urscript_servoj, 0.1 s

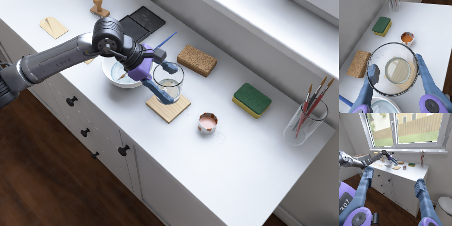R joints 34 32 -11 122 -76 65 -8, 427 -99 1117, 13 99 -7, 92 -15 -36, 100. L joints 0 56 24 96 -111 71 -17, 504 572 906, 69 -12 -72, -16 -99 1, 85. Torso joints 181. Camera 473 62 1638, 3 50 -87, 100 -3 2
servoj([0.5911, 0.5569, -0.1911, 2.1211, -1.3192, 1.1373, -0.1337]) # right
rq_move(0) # right
servoj([-0.0017, 0.9772, 0.4172, 1.6817, -1.9361, 1.2407, -0.2969]) # left
rq_move(39) # left
set_torso([0.181])

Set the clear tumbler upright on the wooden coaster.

servoj([0.5896, 0.5573, -0.1898, 2.1217, -1.3179, 1.1375, -0.1346]) # right
servoj([-0.0028, 0.9652, 0.4001, 1.6548, -1.9242, 1.2185, -0.3501]) # left
rq_move(64) # left
